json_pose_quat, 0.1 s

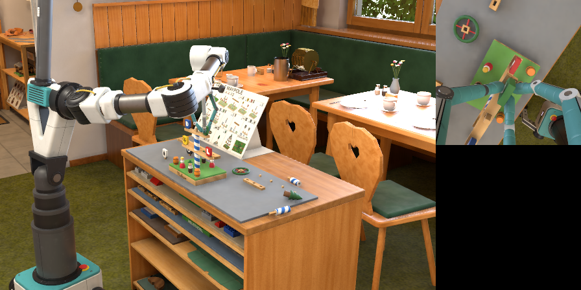R 487 -374 979, 5 0 -100, -98 21 -5, 11, tips 0 -13 200, 8 7 199, -9 7 199. Base. Camera -987 -1862 1628, 68 66 -32, 69 -72 0
{"arm": {"position": [0.487, -0.374, 0.979], "rotation": [0.018, -0.630, 0.776, -0.017], "gripper": 0.011, "thumb": [0.000, -0.013, 0.200], "index": [0.008, 0.007, 0.199], "middle": [-0.009, 0.007, 0.199]}, "base": [0.000, 0.000, 0.000]}

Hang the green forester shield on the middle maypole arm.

{"arm": {"position": [0.487, -0.374, 0.974], "gripper": 0.010, "thumb": [0.000, -0.010, 0.199], "index": [0.010, 0.006, 0.199], "middle": [-0.009, 0.006, 0.199]}}
